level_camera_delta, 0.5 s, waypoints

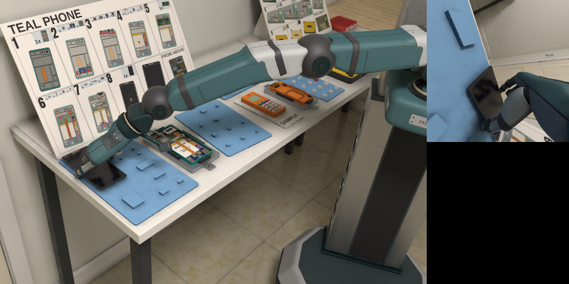R -242 690 846, -41 82 39, -69 0 -73, 48, tips 15 4 124, 15 91 126, 6 44 67. Base. Camera 1507, 4 58 81, 100 -7 0

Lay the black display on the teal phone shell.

R500476500500500500485t501519500i501483501m500500497 B500500500
